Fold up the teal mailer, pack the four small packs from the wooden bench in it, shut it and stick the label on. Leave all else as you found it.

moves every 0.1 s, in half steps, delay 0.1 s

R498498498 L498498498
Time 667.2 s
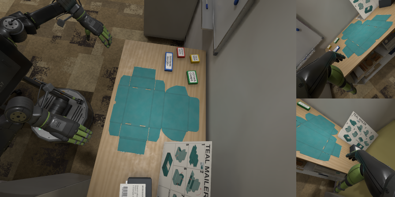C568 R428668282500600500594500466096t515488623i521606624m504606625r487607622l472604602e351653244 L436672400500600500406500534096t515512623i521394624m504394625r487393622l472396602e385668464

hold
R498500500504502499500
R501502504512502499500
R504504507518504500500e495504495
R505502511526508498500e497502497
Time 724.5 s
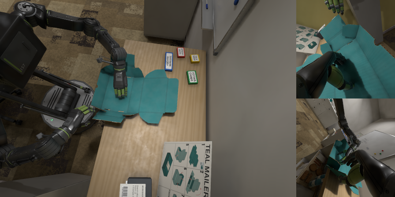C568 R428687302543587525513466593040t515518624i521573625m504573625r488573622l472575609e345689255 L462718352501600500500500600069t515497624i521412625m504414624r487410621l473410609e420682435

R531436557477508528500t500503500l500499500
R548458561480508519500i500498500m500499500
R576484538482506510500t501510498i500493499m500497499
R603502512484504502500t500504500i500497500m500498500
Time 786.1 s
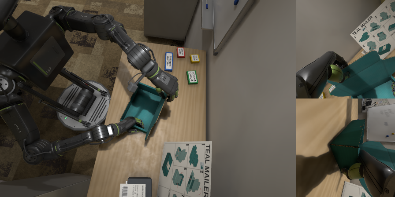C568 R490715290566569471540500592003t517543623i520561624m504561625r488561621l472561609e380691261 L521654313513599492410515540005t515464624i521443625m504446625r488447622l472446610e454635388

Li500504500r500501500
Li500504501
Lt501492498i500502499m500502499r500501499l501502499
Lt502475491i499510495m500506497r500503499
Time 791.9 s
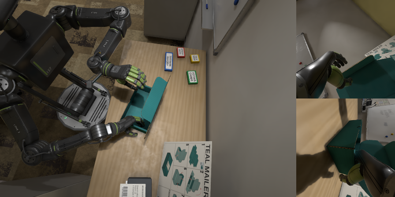C568 R489712291566570471540501592035t515521624i521572625m504572625r488572622l473574609e380689259 L491658326578552465452585520055t515488624i521418625m504418625r488418622l472415609e467652422

R462414521515500531500 L501524553518480564500e499482515
R461414519518504537500 L509532559518482564500e499490523
R466432503523524528500 L523540567513486550500
R467450483524548515500 L534544572510490537500
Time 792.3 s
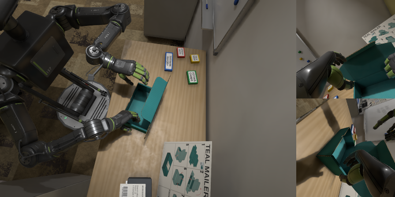C568 R481697294550584478541499591035t515521624i521572625m504572625r488572622l473574609e383680258 L491665336553583480420556520071t515496624i521410625m504410625r488409622l473410608e467649425

R461460453529566510500 L548550579508492529500
R456464430533578509500 L558554586508492525500e493522577
R452470410533584509500 L565556590507492523500
R449472401535588509500 L570558595507494521500
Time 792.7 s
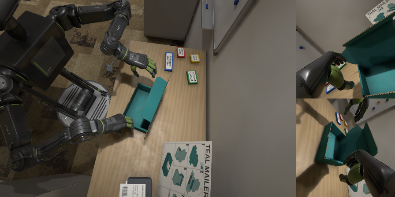C568 R472688285531593479578488561035t515521624i521572625m504572625r488572622l473574609e376676254 L501677354532594489407533517071t515496624i521410625m504410625r488409622l473410608e467654439

R450476396535586509500 L575562598504496520500
R453478400531580510500 L579560597503494516500
R458478413526570508500 L578558595503494514500e480518549
R466482428522558505500 L576556592503496514500e482510541
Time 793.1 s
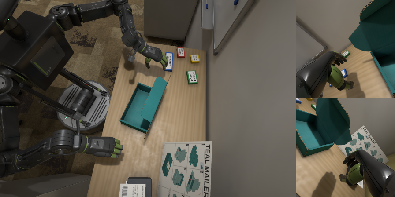C568 R460682260512599491599488491035t515521624i521572625m504572625r488572622l473574609e364672249 L519692378516599494402517513071t515496624i521410625m504410625r488409622l473410608e461661458

R478488458513534503500e491488496 L570552587503496512500
R491496488504512501500 L563548580504496509500
L554542568504496509500
L545536556502496510500
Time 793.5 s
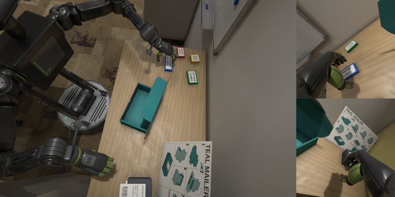C568 R456681253509600498595491469035t515521624i521572625m504572625r488572622l473574609e362670248 L534704397507600497401507511071t515496624i521410625m504410625r488409622l473410608e459664462

L526518533
hold
hold
L498496500
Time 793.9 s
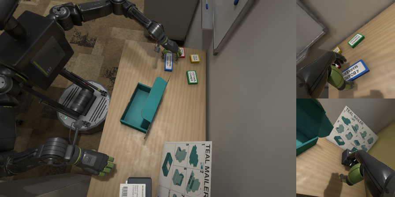C568 R456681253509600497595491469035t515521624i521572625m504572625r488572622l473574609e362670248 L539708403503600498401503510071t515496624i521410625m504410625r488409622l473410608e459665462

hold
hold
R500498500 L498498498
L498500498
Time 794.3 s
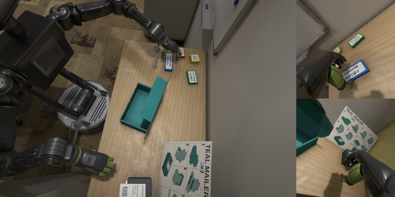C568 R456681253508600497595491469035t515521624i521572625m504572625r488572622l473574609e362670248 L539708403504600498401504510071t515496624i521410625m504410625r488409622l473410608e459665462

hold
hold
hold
L498520500t500498500i500502500m500502500r500502500l500501501
L498540500t500496500i500504500m500504500r500504500
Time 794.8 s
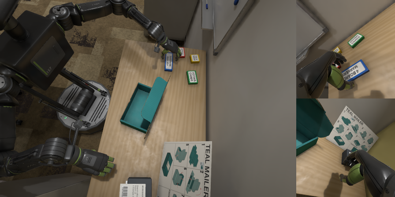C568 R456681253509600497595491469035t515521624i521572625m504572625r488572622l473574609e362670248 L539708403503600498401504510071t515496624i521410625m504410625r488409622l473410608e459665462

L500542500t500492500i500503500m500501500r500504500
L500534500t500498500i500502500m500502500
L498518500500500500500l500501500
hold
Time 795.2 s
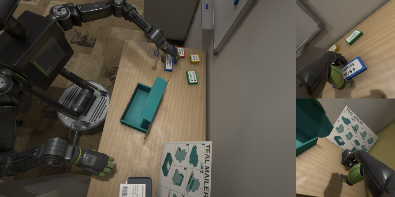C568 R456681253509600497595491469035t515521624i521572625m504572625r488572622l473574609e362670248 L539717403503600498401504510063t516491624i521413625m504412625r488413622l473411609e459668461

hold
Lt500494500i500512500m500512500r500511500l500510500
Lt500497500i500501500m500502500r500506500l500505500
Lt500491500i500502500m500501500r500505499l500504500
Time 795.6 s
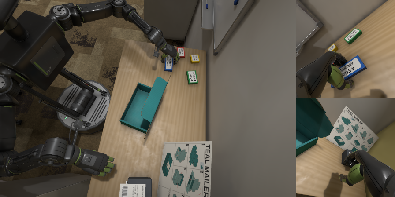C568 R456681253509600497595491469035t515521624i521572625m504572625r488572622l473574609e362670248 L539718403503600498401503510060t515491624i521417626m504416625r488416622l473415610e459669461

Lt500495501i500505500m500505500r500505499l500502500
Li500505500m500505500r500505500l500504500
R498498500 Lt500496500i500505500m500505500
Lm499500500r500500501l500504500
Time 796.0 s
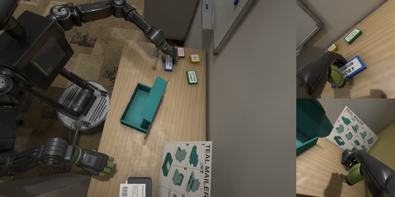C568 R456681253509600497595491469035t515521624i521572625m504572625r488572622l473574609e362670248 L539718403503600498401503510048t515485625i521422626m504423625r488424622l473422610e459668461

Lt500487498i500506499m500502499r500501500
Lt501480496i500509498m500504499r500503499
Lt501480496i500510498r500504499
Lt501479496i500512498m500506499l500502500
Lt500480496m500507499
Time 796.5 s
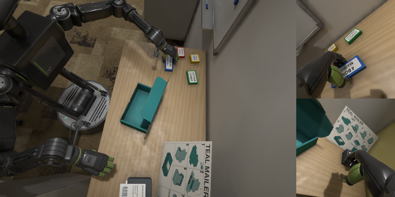C568 R456681253509600497595491469035t515521624i521572625m504572625r488572622l473574609e362670248 L539718403503600498401503510045t516482624i521423625m504423625r487423622l473425610e459668461

hold
Lm500506499
hold
L498480500
L498450500
L498432498
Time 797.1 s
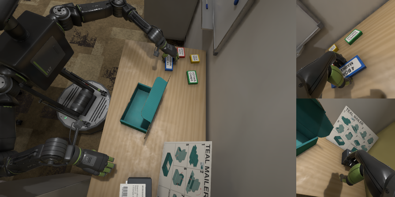C568 R456681253508600497595491469035t515521624i521572625m504572625r488572622l473574609e362670248 L539715403503600498401503510045t516483624i521423625m504423625r487424622l473426610e459668461

L495436497
L486446485
L472456467500502500500e505478493
L455464444500504500500
